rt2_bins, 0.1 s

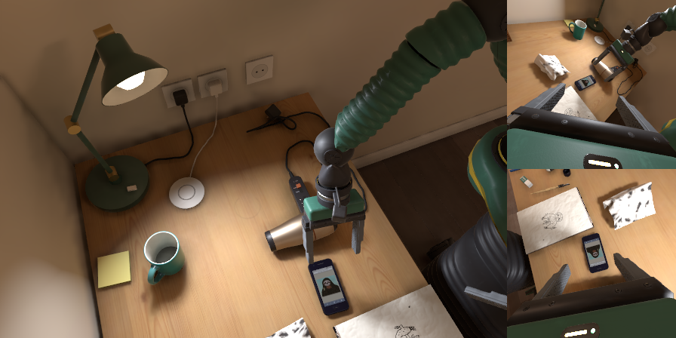R 476 -213 115, 9 44 -89, 98 -20 0, 94. L 410 14 280, 31 -67 -68, -79 -58 21, 110. Base. Camera 733 -33 908, -20 -48 -86, -92 40 -1

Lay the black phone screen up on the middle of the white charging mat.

0 131 134 114 127 129 131 44 128 128 128 128 128 128 0 128 128 128
